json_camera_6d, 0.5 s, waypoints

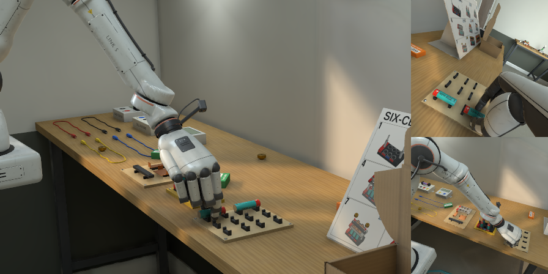R 10 165 1564, 21 93 31, 46 19 -87, 6, tips 21 45 177, 22 84 178, 9 62 102, -14 57 91, -30 56 82. Camera 567, -3 -97 -24
{"arm": {"position": [0.010, 0.165, 1.564], "rotation": [0.862, -0.324, 0.390, 0.463, 0.191, -0.866], "gripper": 0.006, "thumb": [0.021, 0.045, 0.177], "index": [0.022, 0.084, 0.178], "middle": [0.009, 0.062, 0.102], "ring": [-0.014, 0.057, 0.091], "little": [-0.030, 0.056, 0.082]}}

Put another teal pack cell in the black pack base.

{"arm": {"position": [-0.010, 0.168, 1.555], "rotation": [0.862, -0.323, 0.390, 0.463, 0.192, -0.866], "gripper": 0.008, "thumb": [0.021, 0.045, 0.177], "index": [0.022, 0.087, 0.178], "middle": [0.009, 0.062, 0.104], "ring": [-0.014, 0.057, 0.093], "little": [-0.030, 0.056, 0.084]}}
